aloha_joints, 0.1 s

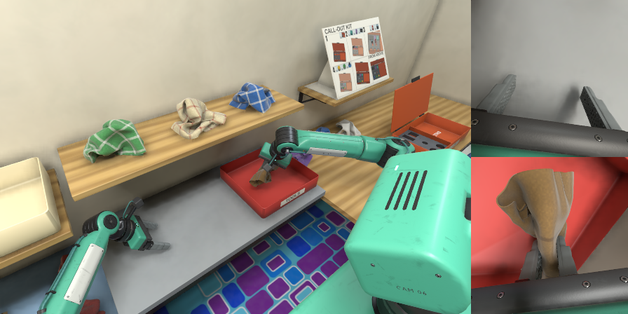R joints 81 54 -76 110 -117 86 111, 641 -287 936, 44 -7 -89, 76 57 33, 19. L joints 67 47 -68 88 109 -69 -56, 645 183 867, 0 -66 -75, -100 -1 1, 90. Torso joints 547. Base. Camera 65 281 1605, 64 -46 -61, -59 -81 -1
[1.178, 0.825, -1.194, 1.543, 1.896, -1.209, -0.985, 0.82, 1.412, 0.941, -1.322, 1.919, -2.038, 1.505, 1.931, 0.17, 0.547, 0.000, 0.000, 0.000]

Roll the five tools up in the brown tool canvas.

[1.180, 0.826, -1.193, 1.544, 1.896, -1.211, -0.983, 0.82, 1.414, 0.939, -1.333, 1.927, -2.086, 1.486, 2.052, 0.11, 0.545, 0.000, 0.000, 0.000]
